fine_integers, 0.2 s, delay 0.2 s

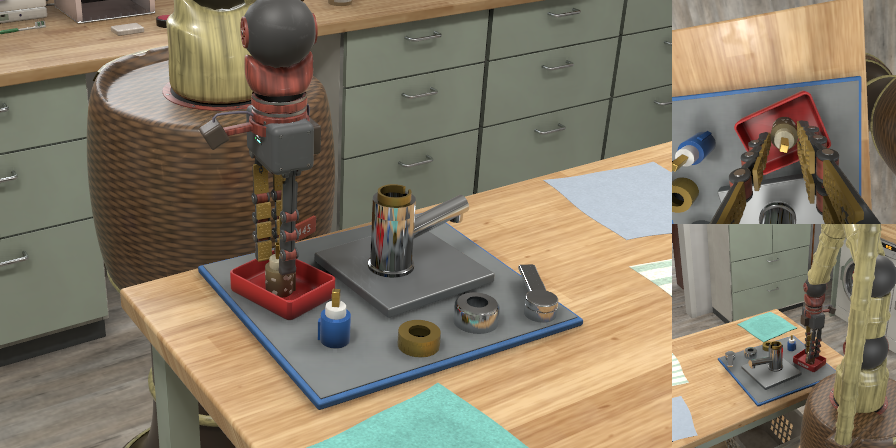R 368 -223 74, 0 0 -100, -91 41 0, 33. Camera 1138 -1024 674, -58 68 -45, 76 65 2
36784,-22314,7433,17130,-26335,46,3265

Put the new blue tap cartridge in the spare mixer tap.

37725,-22623,13207,15297,-27442,55,4464
